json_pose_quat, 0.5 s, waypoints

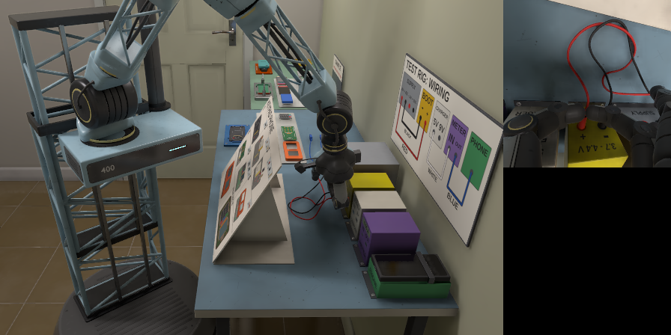R 541 421 51, -8 23 -97, -85 49 18, 0, tips 0 -15 158, 30 102 173, 0 8 160, -30 111 168. Base. Camera 1170 -340 683, -70 53 -49, 60 80 1
{"arm": {"position": [0.541, 0.421, 0.051], "rotation": [0.024, -0.491, 0.863, 0.120], "gripper": 0.000, "thumb": [0.000, -0.015, 0.158], "index": [0.030, 0.102, 0.173], "middle": [0.000, 0.008, 0.160], "ring": [-0.030, 0.111, 0.168]}, "base": [0.000, 0.000, 0.000]}

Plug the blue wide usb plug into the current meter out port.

{"arm": {"position": [0.530, 0.418, 0.110], "rotation": [0.054, -0.454, 0.882, 0.116], "gripper": 0.011, "thumb": [0.000, -0.019, 0.158], "index": [0.030, 0.124, 0.157], "middle": [0.000, 0.016, 0.160], "ring": [-0.030, 0.124, 0.157]}, "base": [0.000, 0.000, -0.001]}
